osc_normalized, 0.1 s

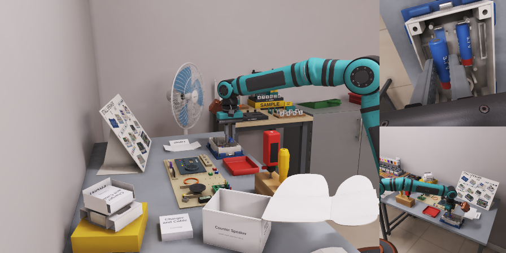R 465 -615 76, 0 0 -100, 100 -7 0, 17. Camera 998 720 515, -24 -94 -26, -96 26 -4

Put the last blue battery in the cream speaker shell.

[0.003, 0.001, -0.061, 0.000, 0.000, 0.000, 1.00]
